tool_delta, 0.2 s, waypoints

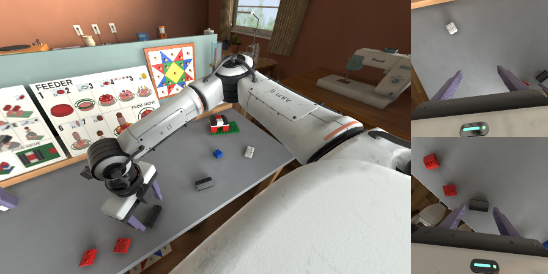R -172 466 160, 1 100 0, 32 0 95, 82. L -520 349 109, 0 100 0, 86 0 51, 106. Base. Head -37 44. Camera 513, 0 69 72, 100 0 0

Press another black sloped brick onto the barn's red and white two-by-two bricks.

R501498510501500501500 L500500500 B500500500
